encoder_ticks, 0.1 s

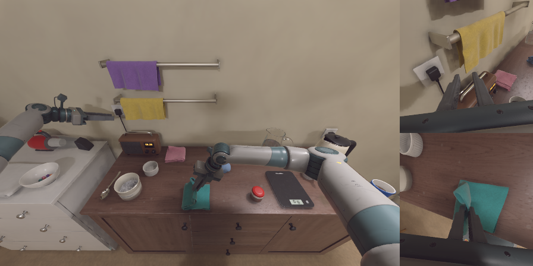R joints 73 28 -91 109 77 -62 80, 533 22 192, 0 41 -91, 0 -91 -41, 10. L joints 70 57 -53 53 125 -61 -63, 817 512 438, 66 -62 -42, -68 -73 0, 30. Torso joints 752. Base. Head 0 35. Camera 144 2 802, 82 0 -58, 0 -100 0
2881,2368,1011,3284,2924,1342,2958,10,2848,2699,1443,2650,3465,1351,1326,30,752,0,0,2048,2048,2445

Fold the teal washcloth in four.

2855,2419,1016,3293,2934,1395,2906,8,2849,2699,1443,2650,3464,1351,1327,30,751,0,0,2048,2047,2445
